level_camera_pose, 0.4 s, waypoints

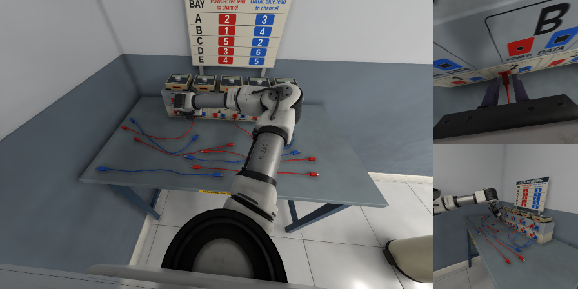R -121 497 630, 5 76 64, 100 -1 -8, 28. Base. Head 5 50. Camera 543, 0 77 64, 100 0 0
R470624408505576564600499492028 B500500500 E500500

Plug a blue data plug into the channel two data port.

R470614395514576563598499480028
